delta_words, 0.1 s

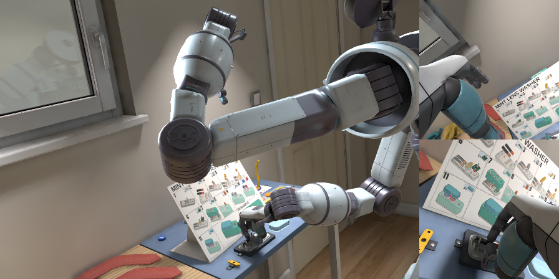R 49 702 1263, -16 96 23, -54 -28 79, 0, tips 24 44 133, 27 68 135, 9 56 78. L -34 181 1258, 0 100 0, 73 0 -68, 119, tips 22 14 152, 30 -130 154, 6 -130 154. Base. Camera 740, -3 24 97, 99 14 0

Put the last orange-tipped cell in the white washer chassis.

R down 9 tipaway 0t501503499i501495497m500500500 L right 0 B500500500
